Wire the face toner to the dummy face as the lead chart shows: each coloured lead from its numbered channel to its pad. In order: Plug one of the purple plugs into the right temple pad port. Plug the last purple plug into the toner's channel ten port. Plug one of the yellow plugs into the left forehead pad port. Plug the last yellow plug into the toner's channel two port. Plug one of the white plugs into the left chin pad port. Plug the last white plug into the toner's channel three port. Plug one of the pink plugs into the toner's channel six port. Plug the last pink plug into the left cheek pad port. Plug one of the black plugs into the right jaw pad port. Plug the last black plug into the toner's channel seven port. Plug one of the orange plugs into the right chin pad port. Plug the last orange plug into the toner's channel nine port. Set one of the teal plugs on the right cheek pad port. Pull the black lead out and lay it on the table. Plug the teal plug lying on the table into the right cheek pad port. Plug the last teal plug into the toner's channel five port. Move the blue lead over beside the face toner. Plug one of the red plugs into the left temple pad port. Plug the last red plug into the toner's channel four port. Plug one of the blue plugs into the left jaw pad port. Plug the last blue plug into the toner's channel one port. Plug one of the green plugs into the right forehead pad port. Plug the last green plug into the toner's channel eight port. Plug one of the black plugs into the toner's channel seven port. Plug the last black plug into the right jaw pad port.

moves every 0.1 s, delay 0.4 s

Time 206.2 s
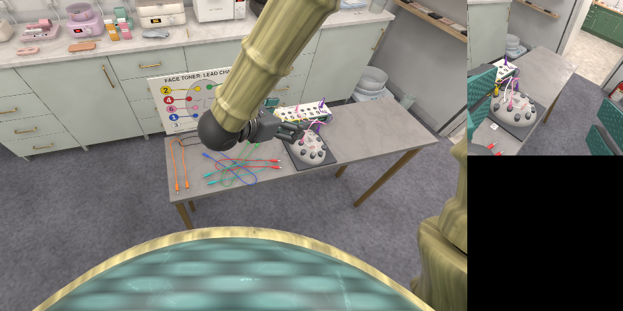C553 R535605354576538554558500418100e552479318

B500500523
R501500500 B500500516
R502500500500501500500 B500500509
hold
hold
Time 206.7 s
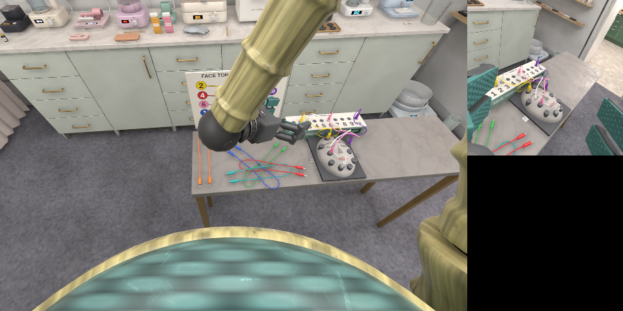C553 R535605354576538554558500419100e550479319

hold
hold
R499504511500500500460
R498511523500501500460
R497522531500503500460e492522523
R497533534500504500463e489532531
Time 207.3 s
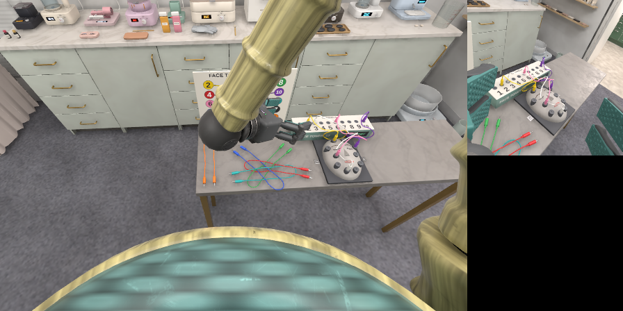C553 R535605354576538553557500418100e550479319

R497539535501505499500e485537533
R496540533501507499500e483540532
R496541531501508499500e484542531
R496542531500507500500e486543529
R496543531500507500500e487544526
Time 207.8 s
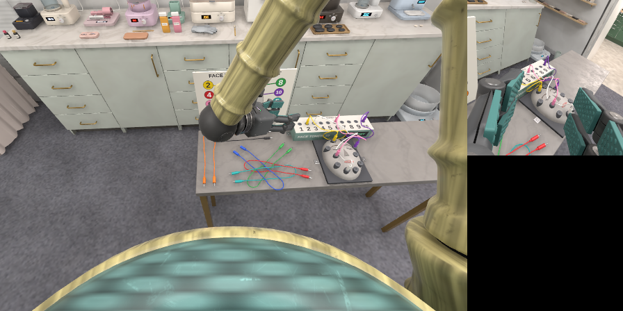C553 R534616368579537549553500415044e545492331

R496542531501507499500e487546524
R497543531501507499500e489547523
R497543530501508500500e490548521
R497543530500508500500e491549519
R497543530500507500500e491549516
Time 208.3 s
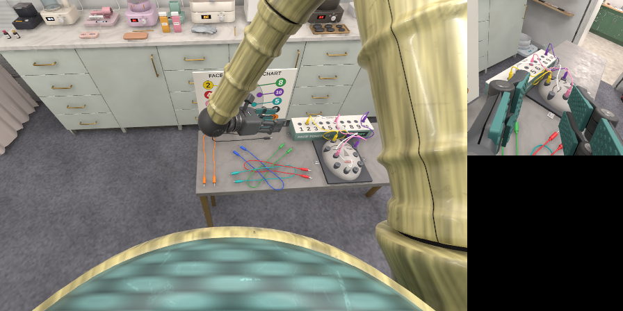C553 R533637384585536538541499409044e539511344

R498543530501507499500e492551514
R498543530501507499500e493553512
R499543531500506500500e492554510
R500542531500505500500e493553507
R501537528501503500500e494547504
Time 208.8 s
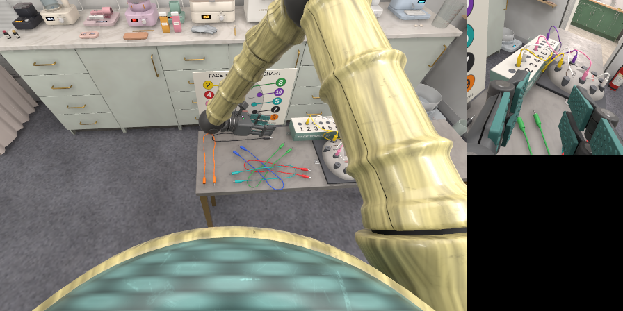C553 R532660401591534524526499403044e533538355

R502531524501501500500e495540502
R504524515
R507518506
R505510501
hold
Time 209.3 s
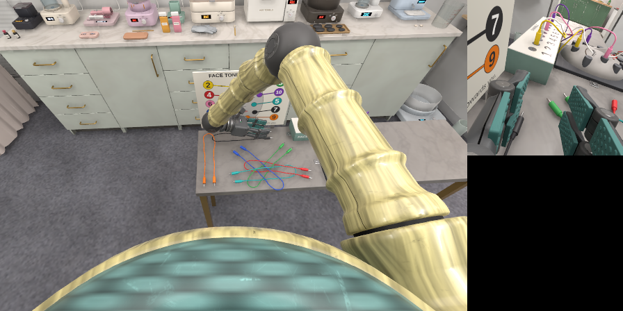C553 R532684419594532512513500401044e529571360

hold
hold
R504506500500499500482
R507513501
R507514501
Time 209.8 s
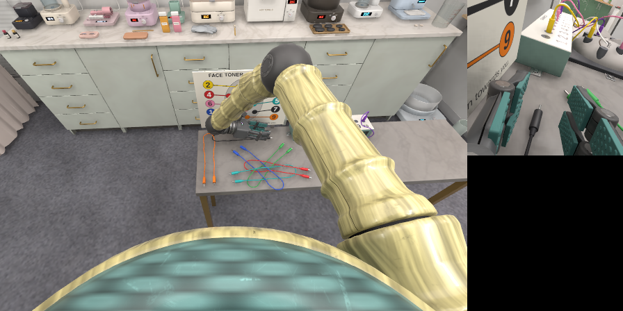C553 R534690422594532513514500401044e528576361

R504510501
R502506500
hold
hold
R500500500500500500485
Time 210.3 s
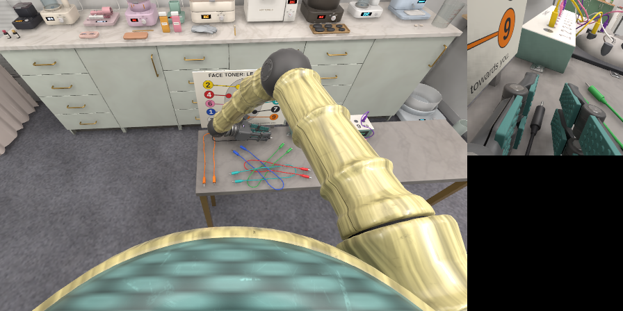C553 R537695422594532514515500401026e529580360

hold
hold
hold
R500501500500499500497
R500503500e504502500
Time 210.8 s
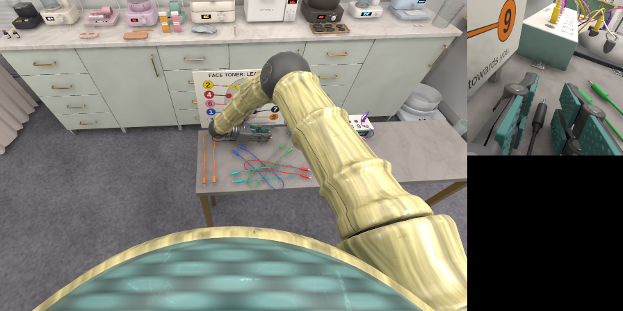C553 R537696422594532514515500401024e529580360

R500506499
hold
R500505499499500501494
R500504500499500501494
R500504499500500501494
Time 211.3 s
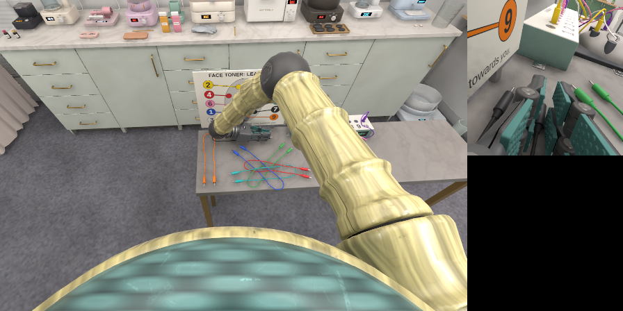C553 R537696423594532515516500401012e529581361

hold
hold
R497491499
R493477499499500500500
R488461498499497499500e497464499
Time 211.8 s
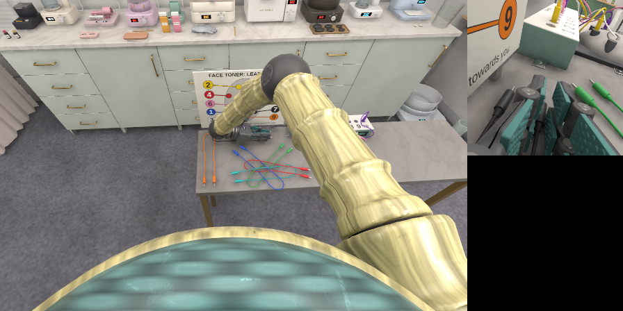C553 R537697423594532515515501401011e529581361

R483453496500495499500e496458498
R480450497501494499500e493454495
R478451497501494498500e490457493
R477451497501494498500e489458491
R477451496502495498500e491460490
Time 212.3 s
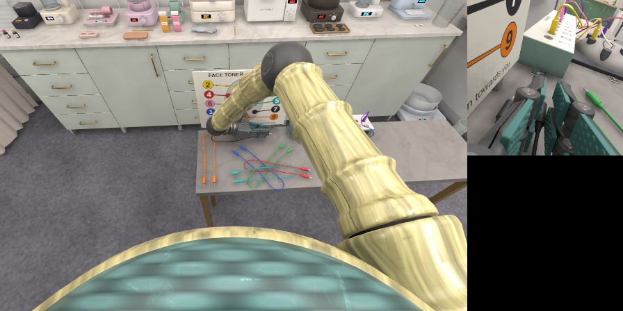C553 R533685421593532518519499402011e528567360

R476451496503495498500e489461488
R476452496503495499500e489460486
R477452496503496500500e492462486
R478451496504499502500e495464486
R480451496505505505500e500467487
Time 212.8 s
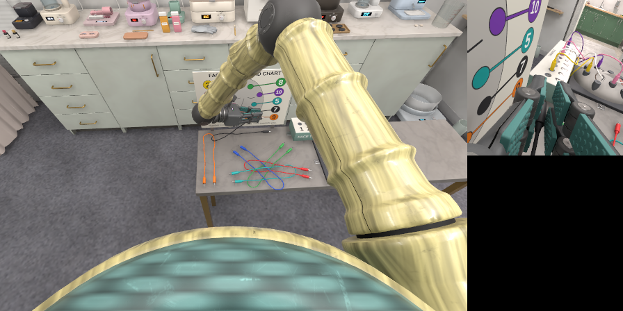C553 R522661420591530529530501404011e524548356

R482451497506510508500e506471489
R485455498505513510500e510476492
R488458499504514511500e513479494
R490460499504514512500e514481494
R490460498504514512500e514482494
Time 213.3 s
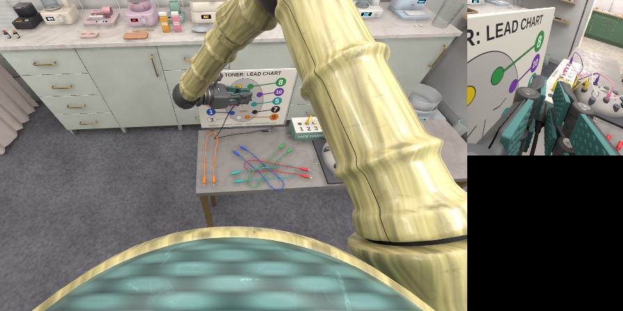C553 R509631418589531532530511405011e522524348

R490461498504514512500e515483494
R490460498504514512500
R490461498503514513500e505478488
R490460498502514513500e503477486
R490460498502513513500
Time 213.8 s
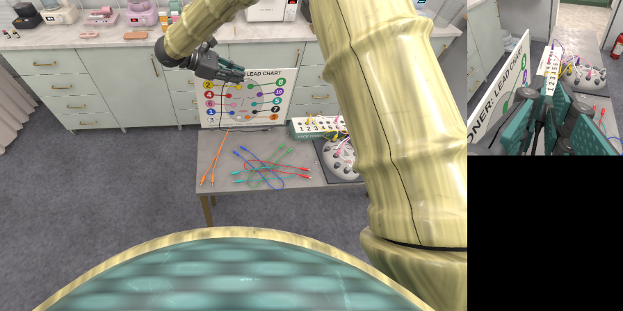C553 R503611417587547515505522403011e527515345

R491461498502513514500
R491461498502513514500
R491461498502512514500e506481487
R489460497501512514500e506482487
R488459497501512515500
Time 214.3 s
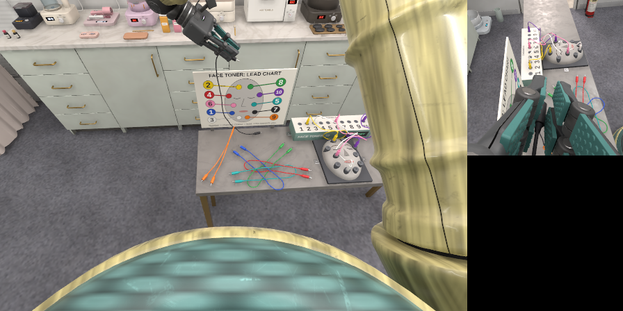C553 R497589415575566498475526407011e532504339

R489459498501511515500
R491458498501510515500
R489454497502508514500e515489493
R488452497503506513500
R491462498502503511500
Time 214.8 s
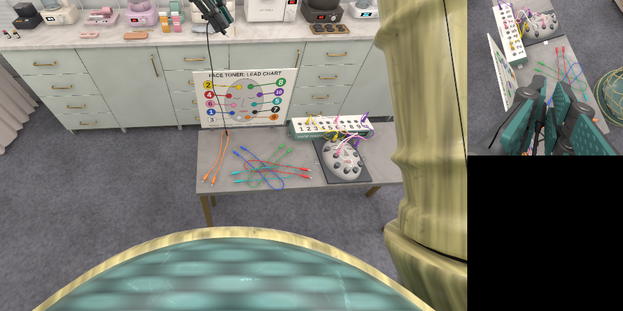C553 R491567414553584486448519416011e538495333

R496474499500501510500
R500485501498500508500
R502491501498499506500
R500496500
hold
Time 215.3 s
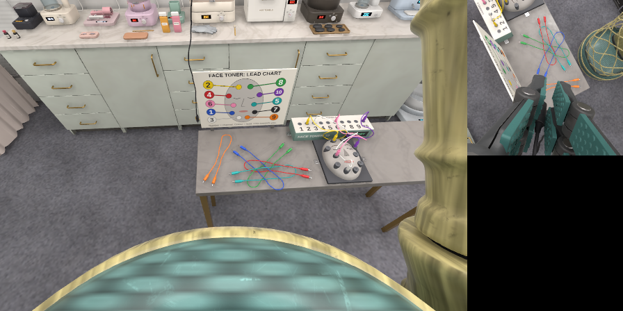C553 R485544413528595485435507424011e544488329

hold
hold
hold
R501500500
hold
